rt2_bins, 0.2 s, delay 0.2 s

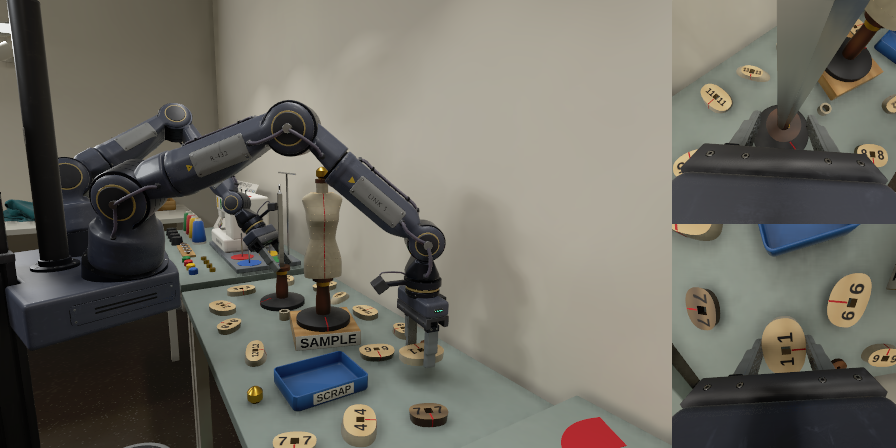R 400 -645 51, 0 0 -100, 49 87 0, 58. L 483 -142 119, 23 -60 -76, -93 -36 0, 66. Base. Camera -250 -1009 429, 73 66 -17, 67 -75 0

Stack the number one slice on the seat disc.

0 146 145 160 127 124 166 125 125 136 134 128 128 128 103 128 128 128
